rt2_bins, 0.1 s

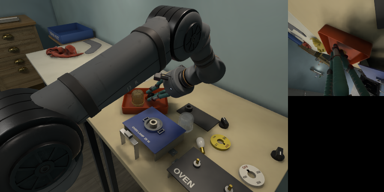R 646 283 40, -13 73 -67, 12 -66 -75, 24. Camera 235 -182 474, 51 64 -58, 77 -63 -2

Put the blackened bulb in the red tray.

0 128 128 128 128 128 128 217
